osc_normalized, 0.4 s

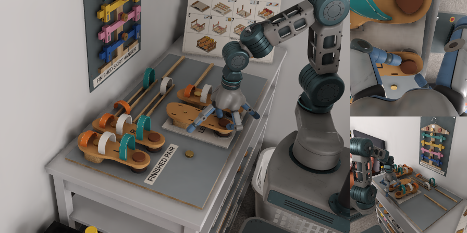R 359 11 49, 0 0 -100, -76 65 0, 48, tips 0 -34 128, 124 0 138, 0 33 127, -124 0 138. Base. Camera 37 1078 876, 34 -73 -59, -88 -47 6

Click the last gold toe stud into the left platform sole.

[0.029, 0.089, 0.211, 0.001, -0.001, -0.097, 0.53, 0.000, 0.034, -0.011, 0.000, 0.000, 0.000, 0.000, -0.037, -0.011, 0.007, 0.000, 0.007, 0.000, 0.000, 0.000]
